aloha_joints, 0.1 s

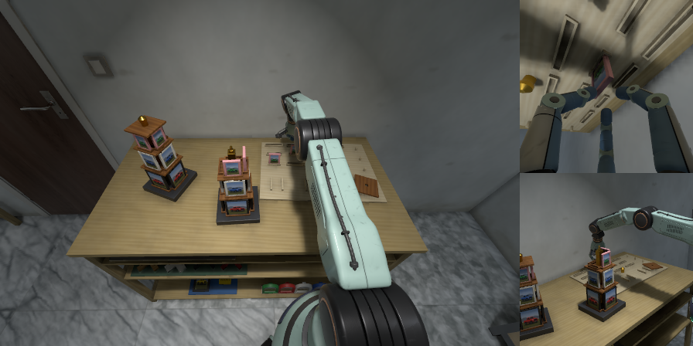R joints 31 70 37 -14 55 10, 619 -445 103, 9 -33 -94, 82 -51 26, 32, tips 0 -24 147, 20 12 146, -21 12 146. Torso joints 312. Base. Head -34 47. Camera 35 165 764, 56 -38 -74, -56 -83 0
[0.538, 1.218, 0.641, -0.240, 0.965, 0.174, 0.22, 0.000, -0.024, 0.147, 0.020, 0.012, 0.146, -0.021, 0.012, 0.146, 0.312, 0.000, 0.000, 0.000, -0.593, 0.826]

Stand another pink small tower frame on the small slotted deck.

[0.536, 1.223, 0.644, -0.244, 0.952, 0.179, 0.22, 0.000, -0.023, 0.147, 0.020, 0.012, 0.146, -0.021, 0.012, 0.146, 0.312, 0.000, 0.000, 0.000, -0.592, 0.826]
